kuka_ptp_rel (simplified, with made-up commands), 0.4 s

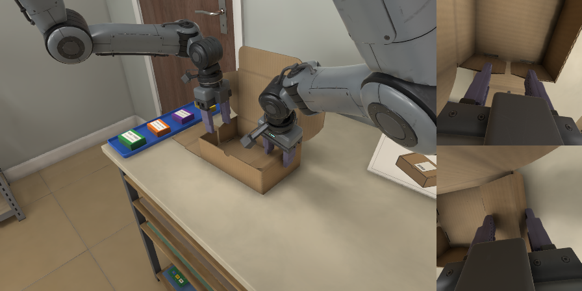R joints 18 31 -64 90 -28 -49 100, 387 -93 66, 29 17 -94, -10 -97 -21, 50. L joints 13 13 -27 77 -67 -66 -6, 399 120 83, 0 -9 -100, -99 11 -1, 55. Torso joints 617. Base. Camera -183 -434 560, 59 57 -57, 65 -76 -8

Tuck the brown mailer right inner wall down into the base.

R: PTP_REL {A1 9.40, A2 -5.98, A3 -30.63, A4 -6.40, A5 41.57, A6 -13.65, A7 -14.12}
R: GRIP(49.6)
L: PTP_REL {A1 0.05, A2 -0.11, A3 0.20, A4 0.06, A5 -0.37, A6 -0.17, A7 0.21}
L: GRIP(55.7)
